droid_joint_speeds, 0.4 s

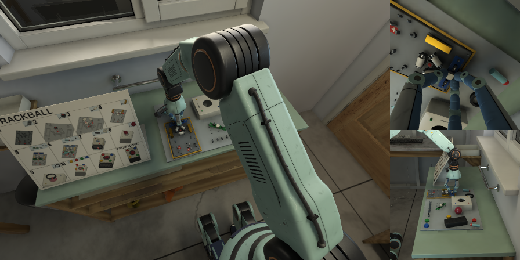R joints -12 41 83 -3 45 15, 535 124 36, -1 0 -100, 100 -1 -1, 8, tips 0 -24 146, 6 3 148, -6 3 147. Torso joints 172. Base. Head -17 57. Camera 46 189 698, 52 -16 -84, -30 -95 0

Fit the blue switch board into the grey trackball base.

[0.00, 0.01, -0.01, 0.00, 0.00, 0.00, 0.91, 0.000, -0.018, 0.002, 0.030, 0.014, 0.014, -0.029, 0.015, 0.014, 0.000, 0.000, 0.000, 0.000, 0.00, 0.00]
